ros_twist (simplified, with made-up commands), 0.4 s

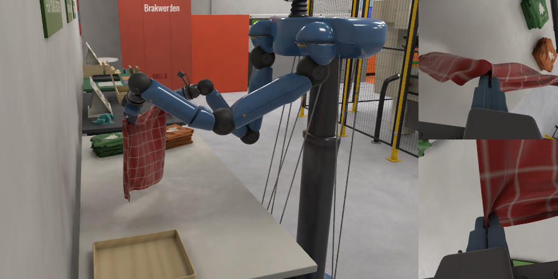R 535 -323 406, 85 -43 -32, 45 89 0, 6. L 695 -27 409, 7 -68 -73, -48 -66 58, 2. Base. Camera 830 1440 800, -27 -91 -31, -96 29 0

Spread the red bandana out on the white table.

right_twist: {linear: {x: -0.003, y: -0.008, z: 0.000}, angular: {x: -0.01, y: -0.02, z: -0.02}}
right_gripper: {position: 0.007}
left_twist: {linear: {x: 0.003, y: 0.006, z: -0.003}, angular: {x: 0.08, y: -0.15, z: -0.22}}
left_gripper: {position: 0.002}
cmd_vel: {linear: {x: 0.000, y: 0.000}, angular: {z: 0.000}}
